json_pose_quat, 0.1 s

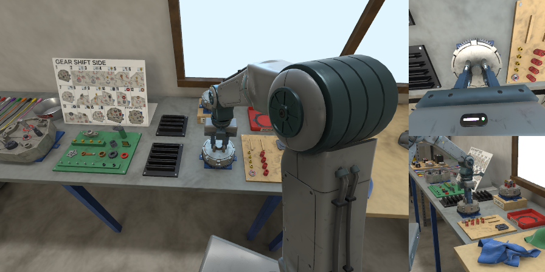R 450 287 82, 0 0 -100, 30 -96 0, 37. Base. Head 21 46. Camera -1 179 617, 65 24 -72, 35 -94 0
{"arm": {"position": [0.450, 0.287, 0.082], "rotation": [0.002, 0.989, 0.150, 0.001], "gripper": 0.037}, "base": [0.000, 0.000, 0.000], "head": [0.359, 0.809]}

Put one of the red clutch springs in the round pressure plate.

{"arm": {"position": [0.450, 0.287, 0.104]}, "head": [0.356, 0.809]}
